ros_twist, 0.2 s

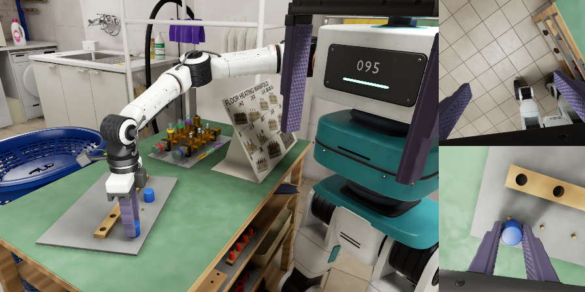R 574 -277 833, 0 0 -100, -55 -83 0, 31. L 474 183 1207, 0 0 -100, 0 -100 0, 128. Base. Camera 737 354 1328, -51 -76 -41, -83 55 1

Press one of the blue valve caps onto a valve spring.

right_twist: {linear: {x: 0.000, y: -0.001, z: 0.057}, angular: {x: 0.00, y: 0.00, z: 0.00}}
right_gripper: {position: 0.026}
left_twist: {linear: {x: 0.000, y: 0.000, z: 0.000}, angular: {x: 0.00, y: 0.00, z: 0.00}}
left_gripper: {position: 0.128}
cmd_vel: {linear: {x: 0.000, y: 0.000}, angular: {z: 0.00}}
